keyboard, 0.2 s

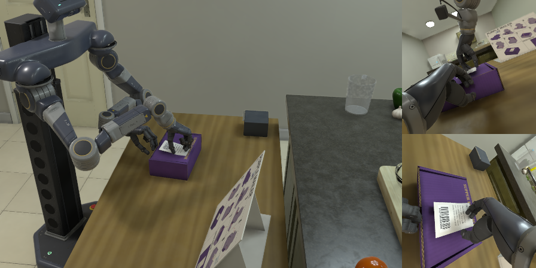R -86 913 1466, -1 99 -11, 81 7 58, 39, tips 15 21 124, 24 77 126, 7 73 125, -10 41 66, -21 39 60. L -209 947 1517, 55 72 -43, -76 65 11, 19, tips 15 -29 124, 23 -64 125, 7 -63 124, -10 -40 66, -21 -39 60. Base. Camera 1008, 0 50 87, 100 0 0

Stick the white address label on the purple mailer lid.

R> index 0 -1 0 L> middle -1 0 0
